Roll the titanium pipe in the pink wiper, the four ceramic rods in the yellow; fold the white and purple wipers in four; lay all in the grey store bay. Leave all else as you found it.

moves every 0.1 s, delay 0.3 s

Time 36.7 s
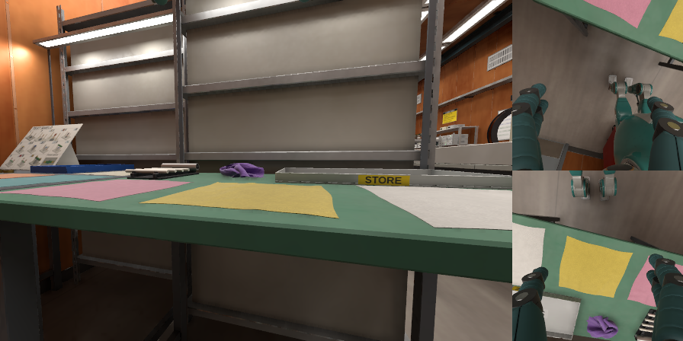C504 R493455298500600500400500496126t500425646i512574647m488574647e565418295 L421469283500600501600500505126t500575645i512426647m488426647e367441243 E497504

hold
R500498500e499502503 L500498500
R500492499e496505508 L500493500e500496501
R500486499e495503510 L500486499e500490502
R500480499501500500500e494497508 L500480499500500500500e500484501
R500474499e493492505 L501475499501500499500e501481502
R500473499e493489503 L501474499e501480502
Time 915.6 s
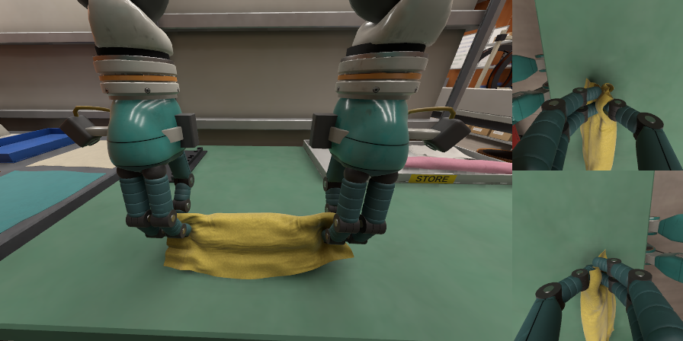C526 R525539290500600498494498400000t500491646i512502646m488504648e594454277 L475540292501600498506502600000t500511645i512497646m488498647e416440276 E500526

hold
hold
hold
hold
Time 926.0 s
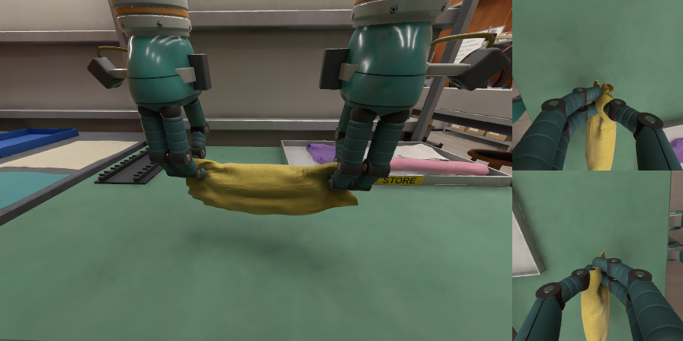C525 R526525299503599515483515403000t500491646i512502646m488504648e594443277 L476525307502599515517485597000t500511645i512497646m488498647e415431275 E500526

B500495500
B501495500
B501495500
B501494500
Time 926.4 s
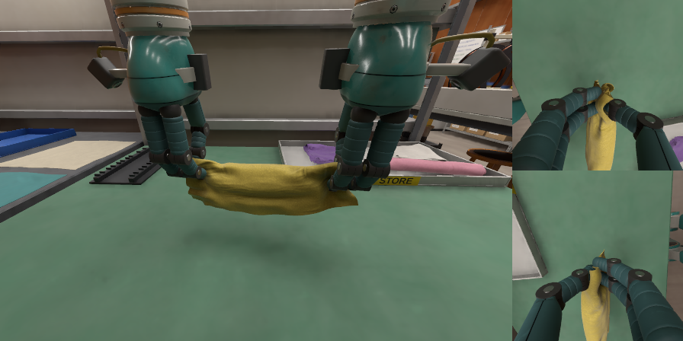C525 R527526300503599515483515403000t500491646i512502646m488504648e595445277 L477527307502599515517485597000t500511645i512497646m488498647e416433275 E500526

B500494500
B500495500
B501495500
B501495500
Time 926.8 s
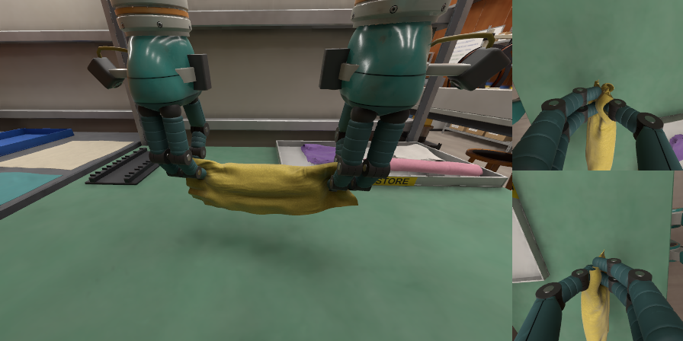C526 R524525302503599515483515403000t500491646i512502646m488504648e592443279 L474526310502599515517485597000t500511645i512497646m488498647e413432279 E500526

B501495500
B500495500
B500495500
B500495500
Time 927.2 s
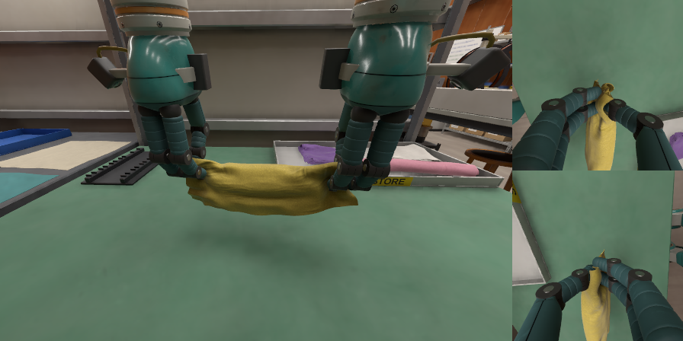C526 R527528296503599515484515403000t500491646i512502646m488504648e595446273 L477528304502599515517485597000t500511645i512497646m488498647e416434272 E500526

B501496500
B501496500
B501496500
B500497500
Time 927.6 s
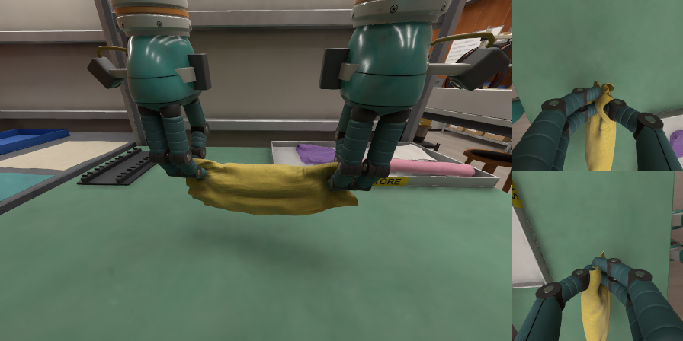C526 R530523299503599515483515403000t500491646i512502646m488504648e598442276 L480524306502599515517485597000t500511645i512497646m488498647e419430275 E500526

B500497500
B500497500
B500498500
B500498500
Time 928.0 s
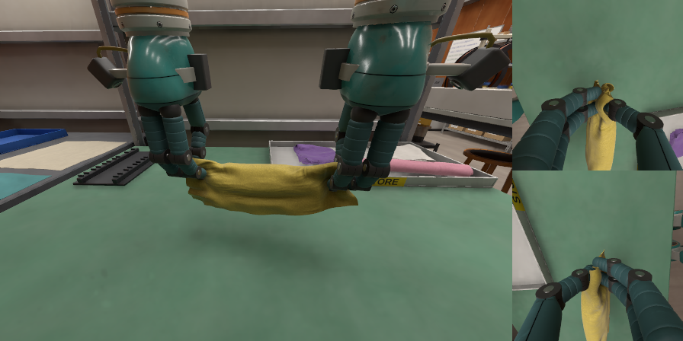C526 R528525298503599515483515403000t500491646i512502646m488504648e596443276 L478525306502599515517485597000t500511645i512497646m488498647e417432274 E500526

hold
B501498500
hold
hold
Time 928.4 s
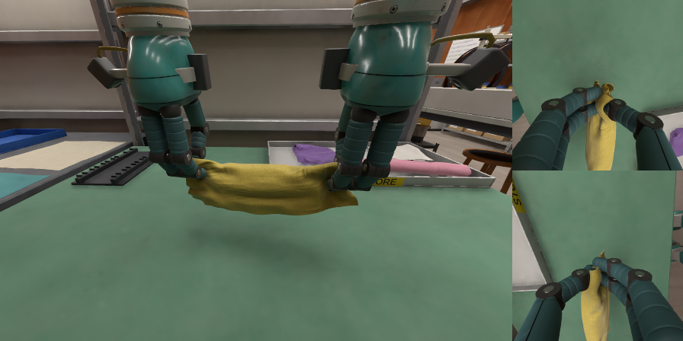C526 R528525298503599515483515403000t500491646i512502646m488504648e596443276 L478525306502599515517485597000t500511645i512497646m488498647e417432274 E500526

hold
hold
hold
B500499500
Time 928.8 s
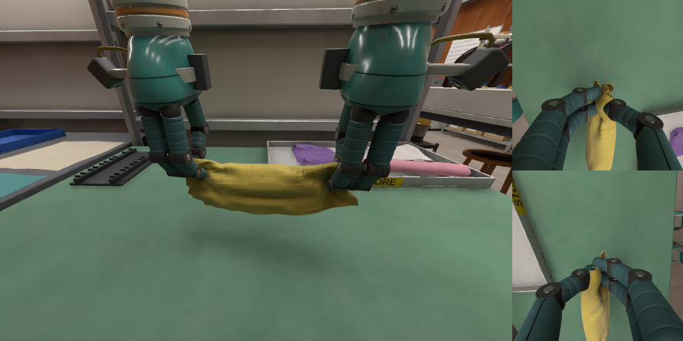C526 R528525298503599515483515403000t500491646i512502646m488504648e596443276 L478525306502599515517485597000t500511645i512497646m488498647e417432274 E500526

B500498500
B500498500
B500498500
B500497500
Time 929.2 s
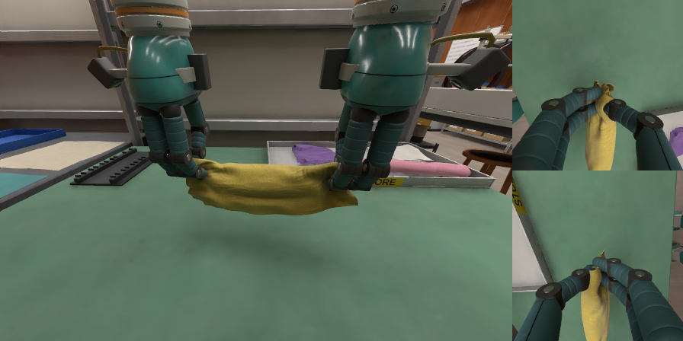C526 R528525299503599515483515403000t500491646i512502646m488504648e596443276 L478525306502599515517485597000t500511645i512497646m488498647e418432274 E500526

B500497500
B500497500
B501497500
B501496500
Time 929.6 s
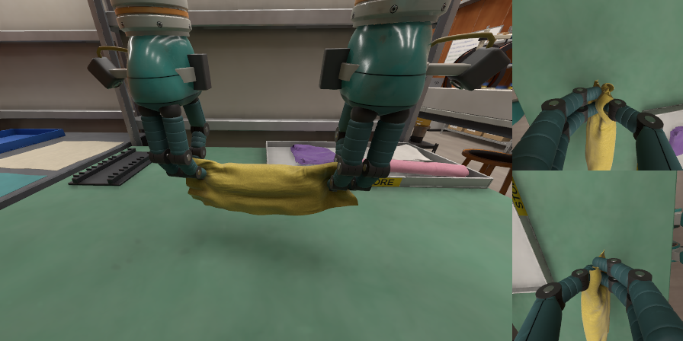C526 R527526298503599515483515403000t500491646i512502646m488504648e594445275 L477527306502599515517485597000t500511645i512497646m488498647e416433274 E500526

B501496500
B500495500
B500495500
B500495500
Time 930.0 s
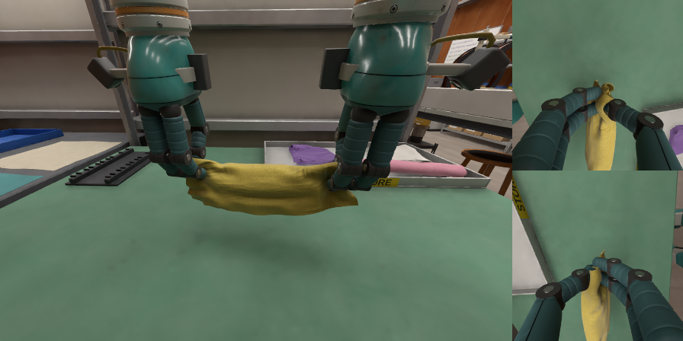C526 R527526298503599515483515403000t500491646i512502646m488504648e594445275 L477527306502599515517485597000t500511645i512497646m488498647e416433274 E500526

B501495500
B501495500
B501495500
B500495500
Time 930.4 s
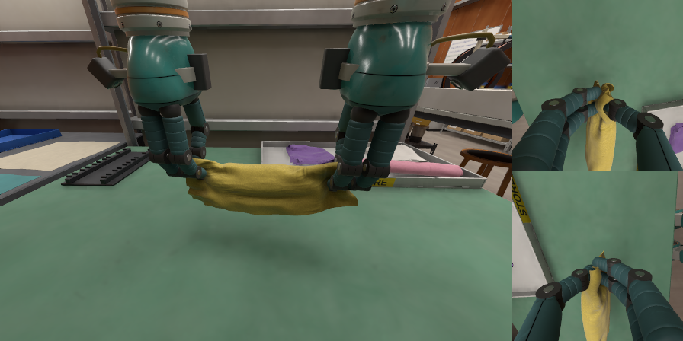C526 R529526300503599515482515403000t500491646i512502646m488504648e596444276 L479527309502599515519485597000t500511645i512497646m488498647e417433278 E500526

B500495500
B501495500
B501495500
B501494500
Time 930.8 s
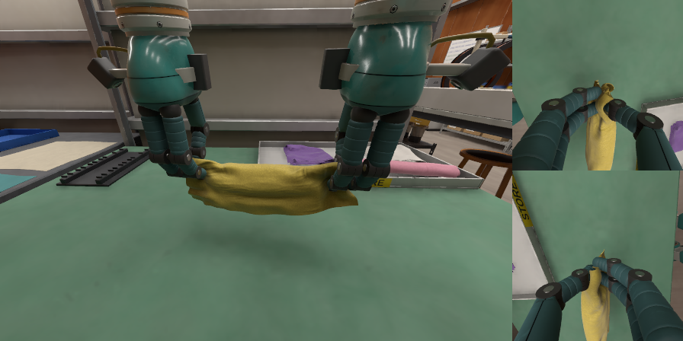C526 R527525297503599515483515403000t500491646i512502646m488504648e594444274 L477526305502599515518485597000t500511645i512497646m488498647e415432274 E500526

B501494500
B500495500
B500495500
B500495500
